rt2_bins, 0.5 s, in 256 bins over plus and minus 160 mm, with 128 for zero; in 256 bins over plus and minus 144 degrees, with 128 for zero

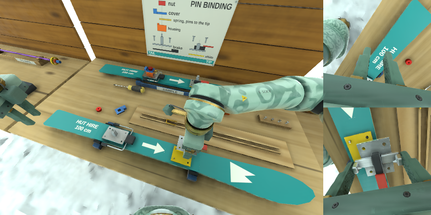R 385 -92 103, 0 -1 -100, 96 -29 0, 81. L 432 403 189, 0 1 -100, 99 10 1, 24. Base. Head 0 49. Camera 221 0 504, 62 0 -78, 0 -100 0

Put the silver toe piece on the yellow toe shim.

0 110 140 114 128 128 128 89 128 128 128 128 128 128 199 128 128 128 128 128
